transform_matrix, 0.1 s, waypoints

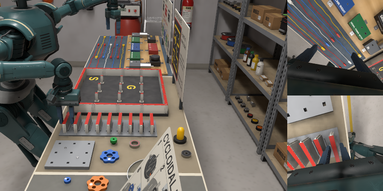R 273 -379 886, 0 0 -100, -100 0 0, 29. L 386 438 1037, 0 0 -100, 57 -82 0, 110. Base. Camera 532 -1289 1448, 3 89 -45, 100 -2 3
right matrix: -0.004 -1.000 0.002 0.273 -1.000 0.004 0.001 -0.379 -0.001 -0.002 -1.000 0.886; gripper: 0.029
left matrix: 0.818 0.575 -0.002 0.386 0.575 -0.818 0.002 0.438 0.000 -0.003 -1.000 1.037; gripper: 0.110
base: 0.000 0.000 0.000

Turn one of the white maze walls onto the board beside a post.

right matrix: -0.005 -1.000 0.006 0.273 -1.000 0.005 0.007 -0.379 -0.007 -0.006 -1.000 0.886; gripper: 0.000
left matrix: 0.817 0.577 0.000 0.387 0.577 -0.817 0.006 0.437 0.003 -0.004 -1.000 1.037
